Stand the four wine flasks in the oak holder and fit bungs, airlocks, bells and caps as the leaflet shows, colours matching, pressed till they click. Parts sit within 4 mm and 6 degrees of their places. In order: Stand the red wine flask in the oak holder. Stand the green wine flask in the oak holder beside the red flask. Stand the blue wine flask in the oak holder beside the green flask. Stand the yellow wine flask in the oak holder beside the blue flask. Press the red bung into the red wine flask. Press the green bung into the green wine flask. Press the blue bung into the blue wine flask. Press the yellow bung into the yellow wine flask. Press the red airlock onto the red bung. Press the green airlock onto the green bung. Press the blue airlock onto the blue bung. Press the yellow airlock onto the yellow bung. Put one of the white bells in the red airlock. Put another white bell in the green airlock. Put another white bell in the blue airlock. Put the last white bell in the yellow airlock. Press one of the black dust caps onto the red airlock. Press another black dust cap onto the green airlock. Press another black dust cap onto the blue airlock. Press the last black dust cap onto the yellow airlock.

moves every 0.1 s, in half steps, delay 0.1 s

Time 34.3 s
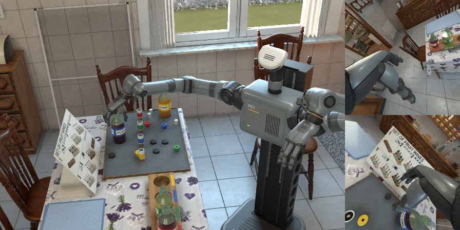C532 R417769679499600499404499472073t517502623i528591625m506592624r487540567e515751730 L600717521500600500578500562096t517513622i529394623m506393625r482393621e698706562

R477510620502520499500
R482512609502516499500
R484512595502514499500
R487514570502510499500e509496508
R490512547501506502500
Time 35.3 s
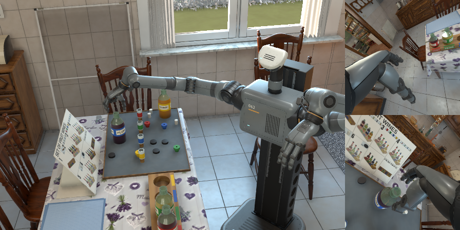C532 R411774712500600500400500490073t517502623i528591625m506592624r487540567e519753733 L600717521500600500578500562096t517513622i529394623m506393625r482393621e698706562

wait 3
R502502499
hold
R500500500
hold
hold
R499516496t500505501i500498500m500497501
R497532492t500511501i499493500m500491501
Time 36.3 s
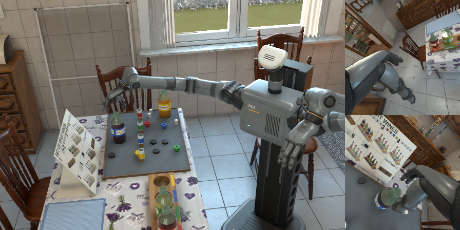C532 R411774712500600500400500490073t517502623i528591625m506592624r487540567e519753733 L600717521500600500578500562096t517513622i529394623m506393625r482393621e698706562

R496538495t500513500i499489500m500488500
R499534498t500510500i499489500m500488500
R500524500t500509500i499489500m500487500
R503516500t500509500i499488500m500488500
Rt500509500i499487500m500487500
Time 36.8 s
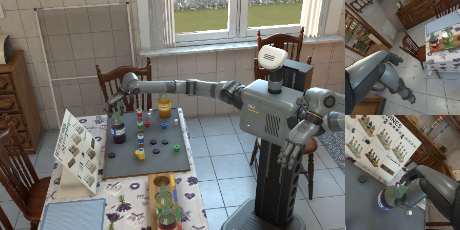C532 R410782711500600500400500490040t517518624i526576625m506574625r487540567e520757733 L600717521500600500578500562096t517513622i529394623m506393625r482393621e698706562

R500502500t500510500i499487500m500487500
Rt500511499i499488499m500500499
Rt500507498i500497498m500496497r500500499
Rt502520493i499491496m500489494r500500497
Rt503532488i499484494m500482493
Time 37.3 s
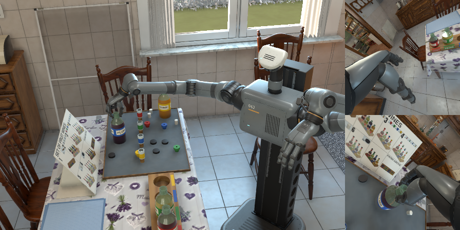C532 R410783711500600500400500490027t517524624i525567625m506567625r487540566e520757733 L600717521500600500578500562096t517513622i529394623m506393625r482393621e698706562

Rt503526491i499486495m500485494r500500497
Rt502523493i499487496m500487495r500500497
Rr500500497
Rr500500497
hold
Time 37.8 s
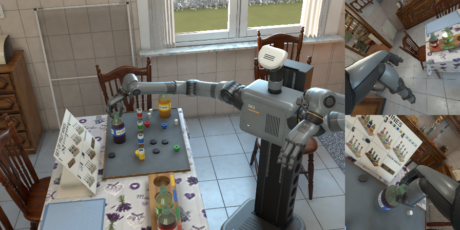C532 R410783711500600500400500490025t517525623i525566624m506567625r487541561e520757733 L600717521500600500578500562096t517513622i529394623m506393625r482393621e698706562

R501498502r500501497
hold
R501498502
Rr500501498
hold
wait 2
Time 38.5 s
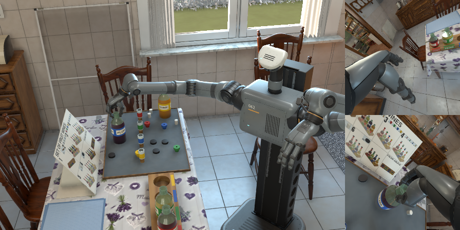C532 R410783711500600500400500490025t517524623i525566624m506567625r486542556e520757733 L600717521500600500578500562096t517513622i529394623m506393625r482393621e698706562

R501498502
R501496502
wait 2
R502484493500498500500
R506472481500496500500
R508464454501492502500t502527491i499486496m500485494r500501500
R513462430501486502500t503530489i499484495m500484493
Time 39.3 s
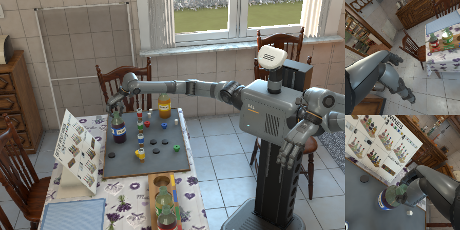C532 R411780707500600500401500487025t517525623i525566625m506567625r486543556e520756733 L600717522500600500578500562096t517513622i529394623m506393625r482393621e698706562

R516456408498482501500t504534487i499482494m500482492
R515458394498478501500
R516462388500474500500t504533487e476474481
R520468390500472500500e474474479
R528472391498470501500e478478481
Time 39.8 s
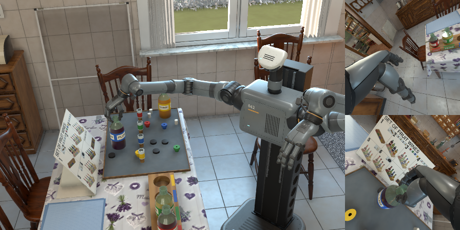C532 R415772679500600501406500466025t516525623i525566625m506567625r486543556e514751728 L600717521500600500578500562096t517513622i529394623m506393625r482393621e698707562

R535474391498468501500
R545478394497468500500
R552480396499468498500
R560484400500468500500
R563486405498466501500
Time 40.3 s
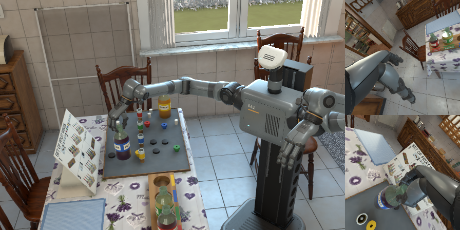C532 R427769651500600501420501440025t516525623i525566625m506567625r486543556e509748723 L600717521500600500578500562096t517513622i529394623m506393625r482393621e698706562

R567488407498466501500
R569488405497466500500
R569490405499466498500
R570490407500466500500
R571490409498468501500
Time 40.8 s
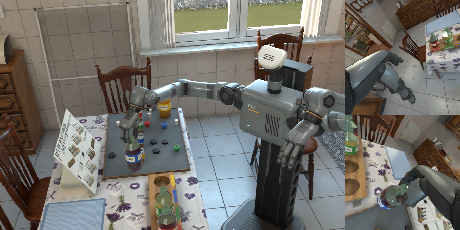C532 R445768625500600501443501418025t516525623i525566625m506567625r486543556e505748717 L600717521500600500578500562096t517513622i529394623m506393625r482393621e698706562

R573490407497468500500
R573492407497468500500
R571492409499470498500
R571492409500472500500
R568492414498476501500
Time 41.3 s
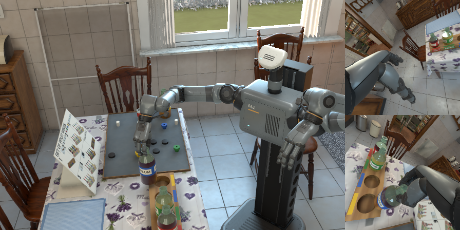C532 R463768600500600501469501405025t516525623i525566625m506567625r486543556e498751702 L600717521500600500578500562096t517513622i529394623m506393625r482393621e698706562

R562494426497480500500
R553494437497484500500
R543496450498488501500
R533498460500492500500
R522500473500494500500
